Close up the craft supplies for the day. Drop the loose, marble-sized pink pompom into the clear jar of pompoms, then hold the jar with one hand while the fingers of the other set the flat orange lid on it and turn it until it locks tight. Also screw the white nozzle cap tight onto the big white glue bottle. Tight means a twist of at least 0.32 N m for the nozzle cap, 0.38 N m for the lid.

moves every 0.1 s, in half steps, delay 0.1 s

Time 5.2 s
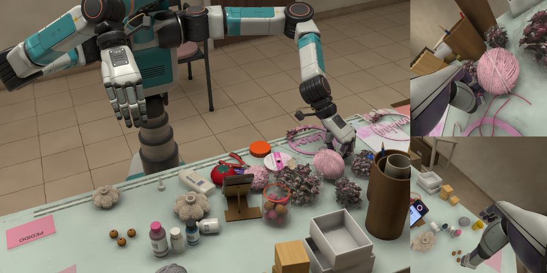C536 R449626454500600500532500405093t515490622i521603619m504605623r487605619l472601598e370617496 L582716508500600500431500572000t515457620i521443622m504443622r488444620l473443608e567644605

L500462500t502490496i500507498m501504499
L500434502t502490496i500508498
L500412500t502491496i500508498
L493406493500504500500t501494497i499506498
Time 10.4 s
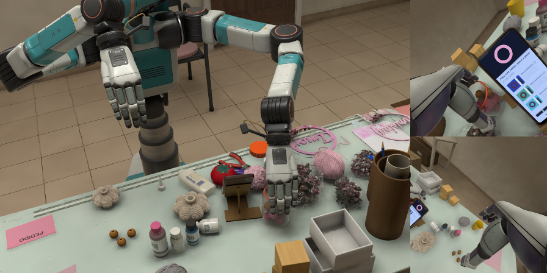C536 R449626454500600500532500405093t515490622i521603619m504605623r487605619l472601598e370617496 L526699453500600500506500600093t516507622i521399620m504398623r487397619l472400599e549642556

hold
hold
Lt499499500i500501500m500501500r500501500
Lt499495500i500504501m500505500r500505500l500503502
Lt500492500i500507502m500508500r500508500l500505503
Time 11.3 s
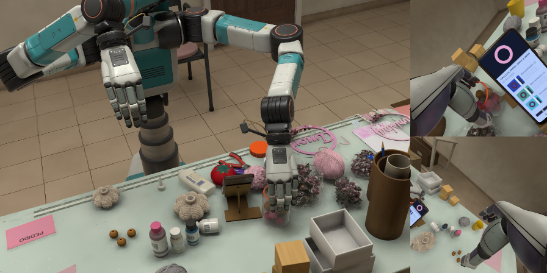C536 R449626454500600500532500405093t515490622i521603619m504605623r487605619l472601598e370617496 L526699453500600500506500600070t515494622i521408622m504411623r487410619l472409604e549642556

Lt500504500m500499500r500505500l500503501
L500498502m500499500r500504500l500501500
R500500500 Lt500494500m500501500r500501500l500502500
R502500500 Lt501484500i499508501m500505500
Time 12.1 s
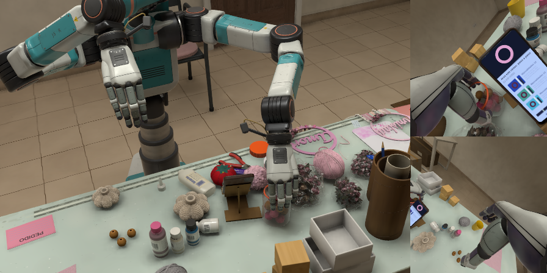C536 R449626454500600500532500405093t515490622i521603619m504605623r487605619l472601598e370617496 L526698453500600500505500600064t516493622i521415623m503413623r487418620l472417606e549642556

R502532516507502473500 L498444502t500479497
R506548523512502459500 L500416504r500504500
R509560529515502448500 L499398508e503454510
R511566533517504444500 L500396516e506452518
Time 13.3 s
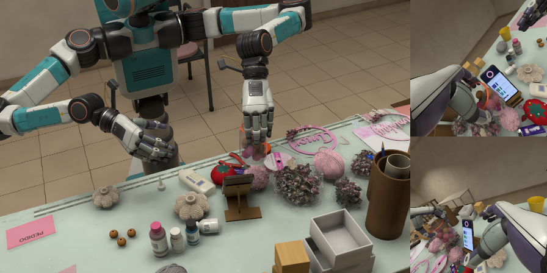C536 R460663473589540523526498403093t515490622i521603619m504605623r487605619l472602598e336662510 L512665480500600499505501600064t516493623i522416623m504413623r487419620l472419607e558627574

R525564534515502450500 L400500522e478480464
R535556533514502456500 L399502518
R547540529509502469500 L419502516
R563518524505502485500e568576519 L445498514
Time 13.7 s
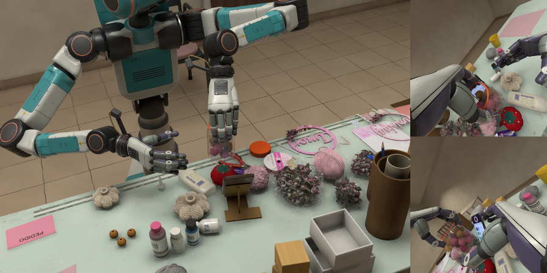C536 R467675480597504524524500403093t515490622i521603619m504605623r487605619l472602598e340688521 L491666484500600500505500600064t516493623i522416623m504413623r487419620l472419607e554623567

R566506518e568548501 L473498507
R558502514 L488502501
R548500513
R543498510500500500500 L500498500
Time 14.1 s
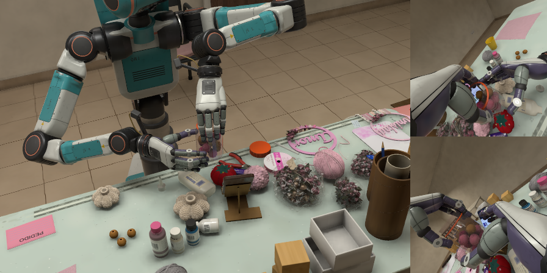C536 R481676484597500524524500403093t515490622i521603619m504605623r487605619l472602598e354701524 L485666486500600500505500600064t516493623i522416623m504413623r487419620l472419607e551621564

R537500508
R531500509
R521498508
R511498505
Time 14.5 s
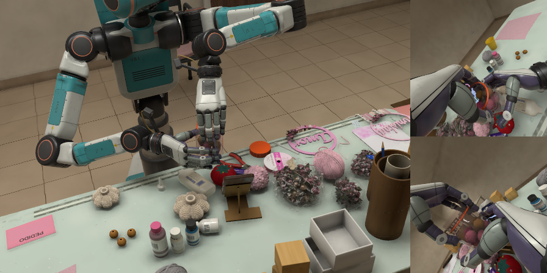C536 R488676486597500524524500403093t515490622i521603619m504605623r487605619l472602598e363705524 L486666485500600500506500600064t516493623i522416623m504413623r487419620l472419607e551621563

hold
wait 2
Lt499478497r501504499
hold
R498498502
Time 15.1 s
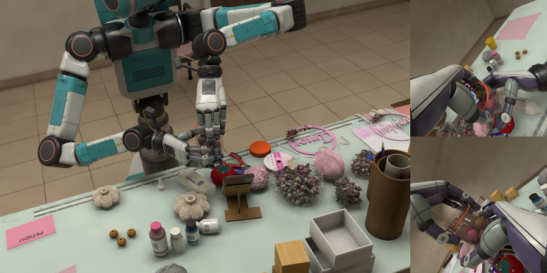C536 R489676486597500524524500403093t515490622i521603619m504605623r487605619l472602598e364706524 L486666486500600500506500600064t516493623i522416623m504413623r487420619l472419607e551621563

hold
hold
hold
hold
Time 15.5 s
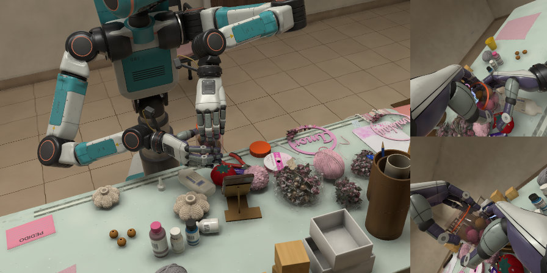C536 R488676486597500523523500403093t515490622i521603619m504605623r487605619l472602598e364706524 L485666486500600500506500600064t515494623i522416623m504413623r488420619l472419607e551621563

R500500500t500502500i500498501m500498500r500498500l500499501 L500500500
R502500500t500505500i500495502m500494500r500495500l500496502 L502498500
Rt500509500i500492502m500491500r500492500l500494503
Rt500510500i500491502m500490500r500490500l500493504
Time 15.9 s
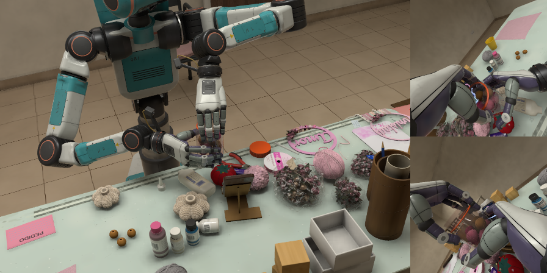C536 R489676486597500524524500403093t515492622i521601620m504603623r488603620l472600599e364706524 L486666486500600500505500600064t515494623i522416623m504413623r488420619l472419607e551621564

Rt500511500i500490502m500489500r500489500
Rt500511500m500489500r500489500l501495502
Rt500511500i500493501m500489500r500489500l501494502
Rt500509500i500495501m500489500r500501500l501492503
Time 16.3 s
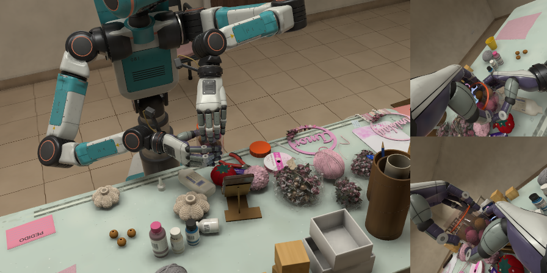C536 R489677486597500524524500403068t515506622i521591622m504588623r488589620l472592603e364706524 L486666486499600500505500600064t515494623i522416623m504414623r488420619l472419607e552621564

Rt500504500i500491501m500499500r500499500l500492503
Rt501520498i500484501m500496499r500498500
Rt502535494i499476500m500491499r500496500l500497501
Rt502539491i499475499m500489498r500495500l501499500 Lt500478496i498513500m500507500
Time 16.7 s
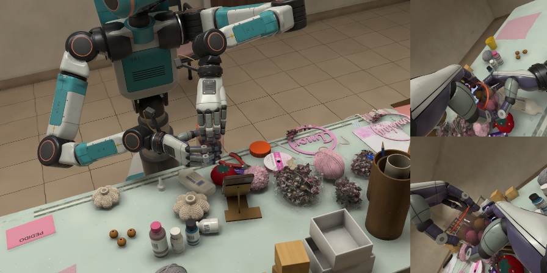C536 R489677486597500524524500403065t515507622i521588623m504586623r487588620l472584606e364705524 L486666486499600500505500600064t515494623i522416623m504414623r488420619l472419607e552621564

Rt503540490i499473498m500487498r500495500
Rr500495500l501497501
hold
Rr500495500
hold
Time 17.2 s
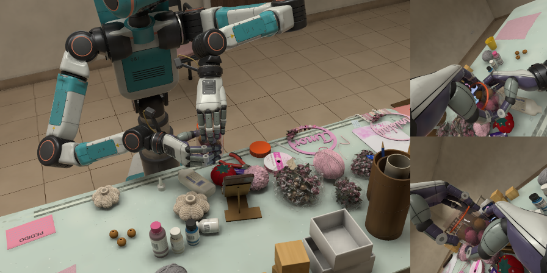C536 R489677486597500524524500403063t516508623i521587623m504584623r487587619l472582606e364705523 L486666486499600500506500600064t515494623i522416623m504413623r488420619l472419607e552621564

Lt501484498i498510500m501505499r501502500
Lt500495500i499503500m500502500r500501500
Rt501540489r501495500l502499500 Lt500501500i500499500m500499500r500499500
Ll500499500
L498500500t501500500i500499500m500499500r500499500l500498500
Lt500500499i500499500m500498500r500498500
L498500500t500502499i500497500m500496500r500496500l500496499
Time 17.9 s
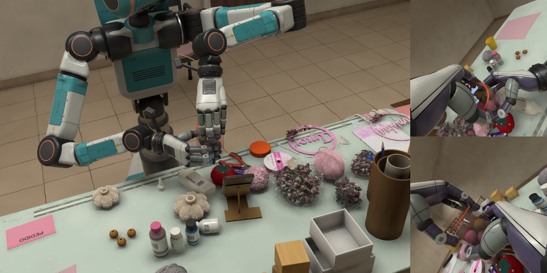C536 R489677486597500524524500403063t516508623i521587623m504584623r488587619l472582606e364705524 L486666486499600500506500600068t515496623i522415623m504412623r488419619l472418606e551621563

Lt500505499i500493499m500493500r500491500l500492497
Lt500507499i499491498m500491500r500488500l500489496
Lt500508499i499491498m500492500r500490500
Lt500503500m500496500r500492500l500493497
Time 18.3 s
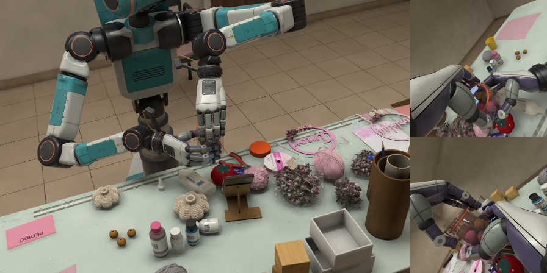C536 R489677486597500524524500403063t515507623i521586623m504584623r488586619l472582606e364706524 L486666485500600500505500600080t515501622i522408622m504405623r487410619l472410604e551621563

Lt500499500r500495500
L498496500
Rt500540489m501490498r500495500l503500500 L498480500
L500462502500502500500
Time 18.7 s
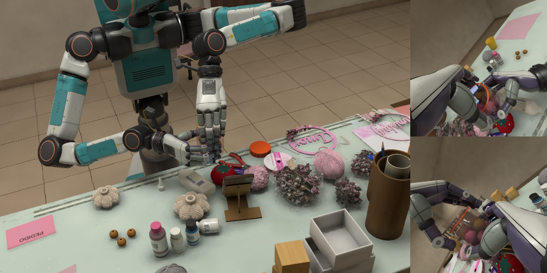C536 R489677486597500524524500403063t515507623i521586623m504584623r488586619l472582606e364706524 L486666486500600500505500600087t515504622i521403621m504401623r487402619l472404601e551621564

L507440505500506500500
L518430514500512498500
L542452534500530500500
L563484550500546500500e548526580
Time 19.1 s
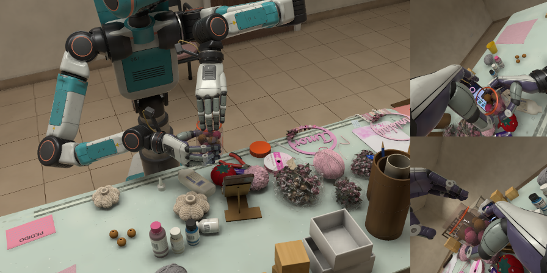C536 R489677486597500524524500403063t515507623i521586623m504584623r488586619l473583606e364706524 L487654487500600500510500599086t515503622i521403621m504401623r487402619l472404601e552618566

L578506559500556500500e549540590
L580512560500560500500e541544586
L580516560500562500500
L581516562500562500500
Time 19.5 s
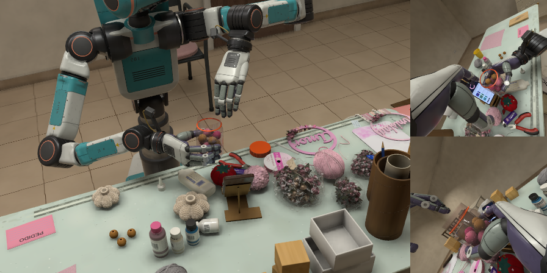C536 R489677486597500524524500403063t515507623i521586623m504584623r488586619l473583606e364706524 L503654499500600500548500588086t515503622i521403621m504401623r487402619l472404601e562625584

L572530561502558500500
L560546556502552500500
L543570552500542498500
R500498500 L531590549500534498500
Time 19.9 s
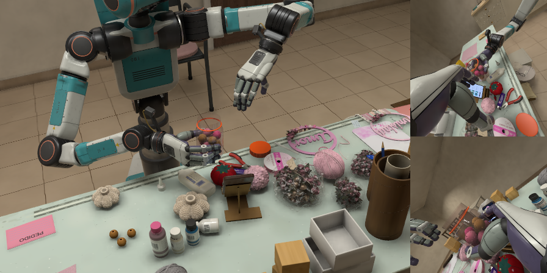C536 R489677486597500524524500403063t515507623i521586623m504584623r488586619l473583606e364706524 L519660512499600500580501559086t515503622i521403621m504401623r487402619l472404601e566634597

L523600548502532500500
L519604544502528500500e501522530
L514602535500520498500e500518524
Rt502540489m500490499 L509592525500514498500e499520512
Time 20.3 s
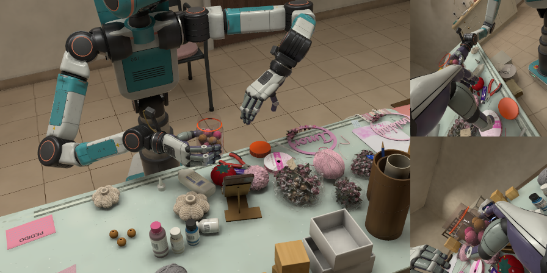C536 R489677486597500524524500403063t515507623i521586623m504584623r488586619l473583606e364705524 L524682522499600500592501538086t515503622i521403621m504401623r487402619l472404601e567641606

L505570510500508500500e500516504
R502498500 L502544502
L500518502
L500502502
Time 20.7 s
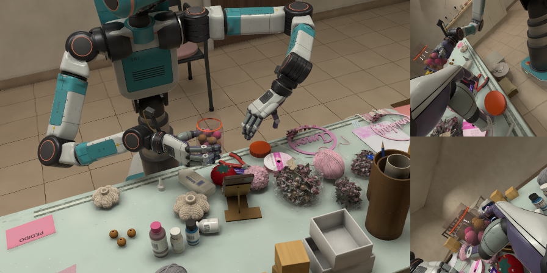C536 R489677486597500524524500403063t515507623i521586623m504584623r488586619l473583606e364706524 L525698525500600500595500532086t515503622i521403621m504401623r487402619l472404601e567644608

hold
L500500500
hold
Lt500499500m500499499r500501500
L498506500m500498499
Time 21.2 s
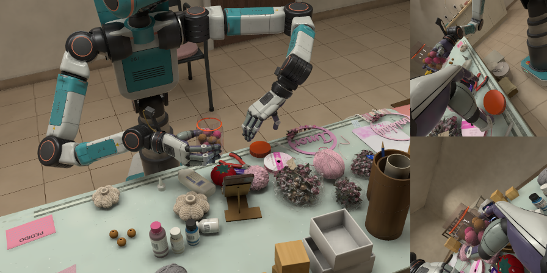C536 R489676486597500524524500403063t515507623i521586623m504584623r488586619l473583606e364706524 L526698525500600500595500532086t515503622i521403621m504401623r487402619l472404601e567644608

L498518502t501493501i500503501m501500500
L500536502t500499500i500501500m500502500
L500550504
L498552502t500503500m500502500
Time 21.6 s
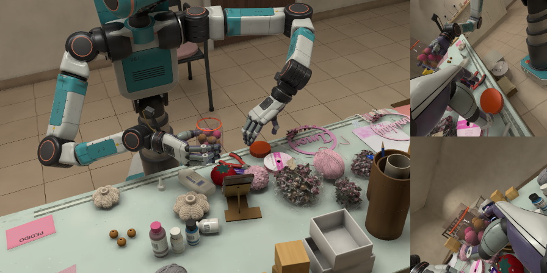C536 R489676486597500524524500403063t515507623i521586623m504584623r488586619l473583606e364706524 L526704525500600500595500532082t515500622i521404621m504402623r487403619l472404601e567645608

L498548502
L500540500
L500528500
L500516500
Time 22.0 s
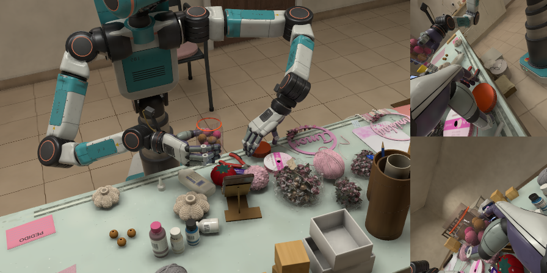C536 R489676486597500524524500403063t515507623i521586623m504584623r488586619l473583606e364706524 L526714525500600500595500532084t515502622i521404621m504403623r487403619l472404601e567648607

hold
hold
hold
Lt500497500i500504501m500504500r500504500l500503501
Rt503540489i500476498l502501500 Lt500493500i500507502m500507500r500508500l500506502
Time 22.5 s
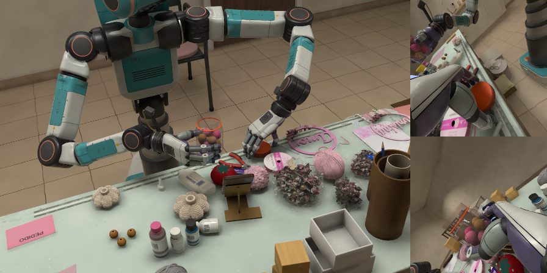C536 R489676486597500524524500403063t515507623i521586623m504584623r488586619l473583606e364706524 L526716525500600500595500532084t515502622i521404621m504403623r487403619l472404601e566649606

Lt500490500i500510502m500510500r500510500l500508503
Lt500489500i500510501m500511500r500511500l500504502
Lt500491500i500511500m500511500r500511500l500503501
Lt500499500i500498500m500511500r500511500l500504502
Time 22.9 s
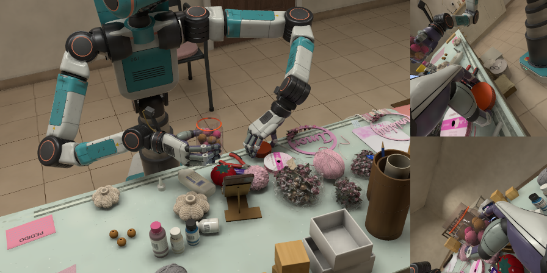C536 R489676486597500524524500403063t515507623i522586623m504584623r488586619l473583606e364706524 L526716525500600500595500532064t515493622i521414623m504414623r487415619l472411604e566649606

Lt500496500i500501500m500501500r500502500l500506502
Lt501481498i499507500m500502499
Lt502467494i499517500m500505498
Lt502468494i499517500m500509498
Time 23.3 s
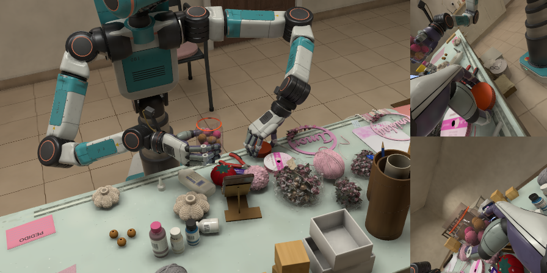C536 R489676486597500524524500403063t515507623i522586623m504584623r488586619l473583606e364706524 L526716525500600500595500532062t515491622i521414623m504415623r487419619l472417606e566649606

L500490502t502467493i499523499m501516498r500501500l500502500
L500472502i499524498r500504500l500505501
L502446500500494500500i499523498
L503422494500486500500t502467492m500514498
